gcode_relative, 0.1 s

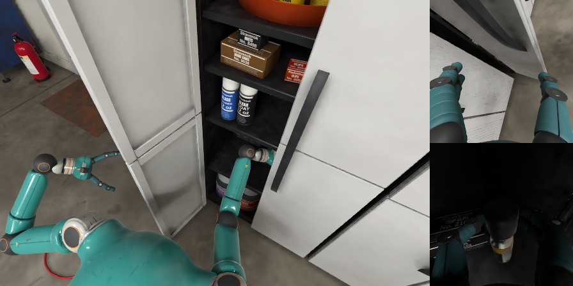R 790 -287 633, 47 -83 -31, -87 -49 -1, 53, tips 0 -35 145, 12 35 146, -12 35 146. L 364 356 696, 55 -65 -53, -78 -17 -61, 126, tips 0 75 145, 12 -74 147, -12 -74 147. Camera 78 -230 1510, 57 27 -78, 44 -90 0

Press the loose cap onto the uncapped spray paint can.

T1 G91 G1 X-0.2 Y-0.2 Z-0.4 A0.0 B-0.1 C-0.2 S38.6
